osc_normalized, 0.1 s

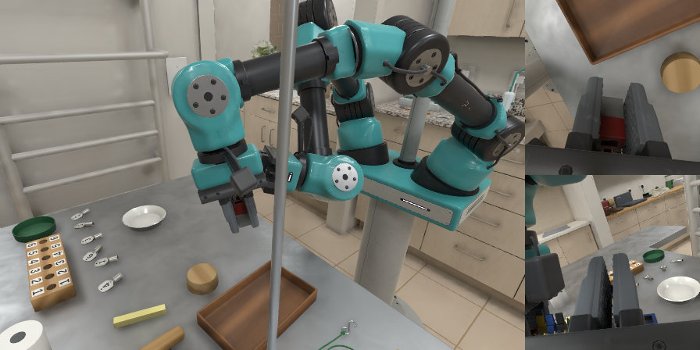R 723 6 178, 79 -57 24, -55 -82 -12, 6. L 781 93 124, -15 23 -96, 82 -52 -25, 20. Camera 1030 406 385, -61 -67 -43, -75 67 3

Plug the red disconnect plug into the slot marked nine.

[0.001, 0.001, -0.009, -0.001, -0.008, 0.005, 0.99, 0.000, 0.000, 0.000, 0.000, 0.000, 0.000, 1.00]
